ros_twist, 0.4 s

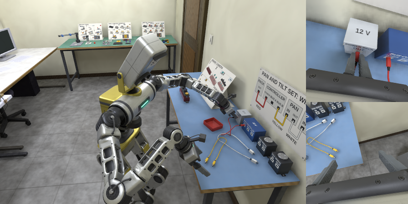R 464 -135 975, 56 32 -77, 50 -87 0, 110. L 542 475 853, 58 35 -74, 52 -85 0, 11. Base. Camera 550 -752 1627, -40 76 -51, 89 45 -2

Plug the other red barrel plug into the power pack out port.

right_twist: {linear: {x: 0.000, y: 0.000, z: 0.000}, angular: {x: 0.00, y: 0.00, z: 0.00}}
right_gripper: {position: 0.110}
left_twist: {linear: {x: 0.008, y: 0.006, z: -0.002}, angular: {x: 0.00, y: 0.00, z: 0.00}}
left_gripper: {position: 0.000}
cmd_vel: {linear: {x: 0.000, y: 0.000}, angular: {z: 0.000}}
